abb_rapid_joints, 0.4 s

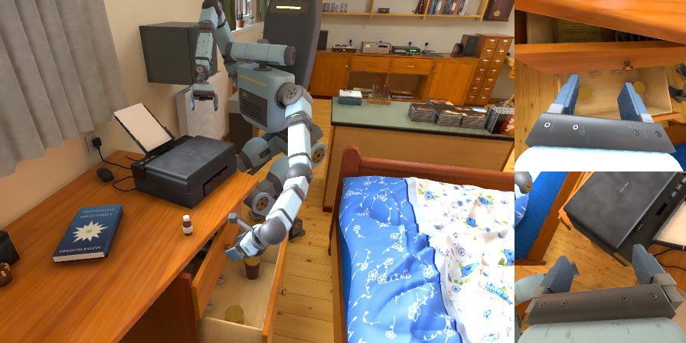R joints 156 -6 -138 114 69 12 -108, 461 124 674, 25 68 -69, 97 -23 12, 94. L joints 42 45 11 42 70 -100 91, 635 732 396, 37 -62 -69, -86 -52 0, 64. Torso joints 97. Camera 978 1384 1102, -47 -73 -50, -85 53 1
T_ROB_R: MoveAbsJ [155.7,-5.5,-137.6,113.7,69.5,12.0,-107.6], vmax, fine, tool0;
T_ROB_R: g_MoveTo 94.0;
T_ROB_L: MoveAbsJ [42.4,45.3,10.9,42.4,70.2,-100.4,90.7], vmax, fine, tool0;
T_ROB_L: g_MoveTo 63.6;
Set_torso [97.1];

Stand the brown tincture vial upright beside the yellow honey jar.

T_ROB_L: MoveAbsJ [45.6,42.1,9.8,53.3,66.7,-98.7,107.8], vmax, fine, tool0;
